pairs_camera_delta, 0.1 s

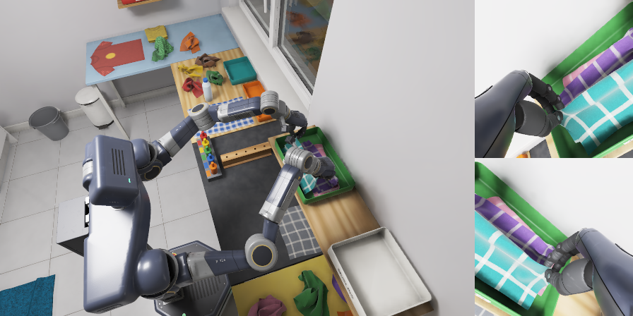R 304 66 1022, 8 55 83, 92 -36 15, 0, tips 16 42 123, 24 55 125, 7 53 124, -10 43 56, -22 41 51. L 246 -95 1136, 8 56 83, -97 22 -5, 0, tips 16 -42 123, 24 -54 125, 6 -53 124, -10 -43 56, -22 -42 51. Base. Camera 1338, -6 -56 -82

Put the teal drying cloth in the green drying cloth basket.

R: position x=+11 y=+5 z=+14 rotation rx=-0.6 ry=+0.0 rz=+0.1 thumb thumb_x=+1 thumb_y=+14 thumb_z=-6 index index_x=-2 index_y=-10 index_z=-4 middle middle_x=-1 middle_y=-8 middle_z=-4 ring ring_x=+0 ring_y=+0 ring_z=+0 little little_x=+1 little_y=+0 little_z=+1 | L: position x=+13 y=+5 z=+14 rotation rx=-0.3 ry=-0.3 rz=+0.2 thumb thumb_x=+1 thumb_y=-14 thumb_z=-6 index index_x=-3 index_y=+8 index_z=-3 middle middle_x=+0 middle_y=+6 middle_z=-3 ring ring_x=+0 ring_y=+0 ring_z=+0 little little_x=+1 little_y=+1 little_z=+1 | base forward=+0 left=+0 turn_left=+0.0
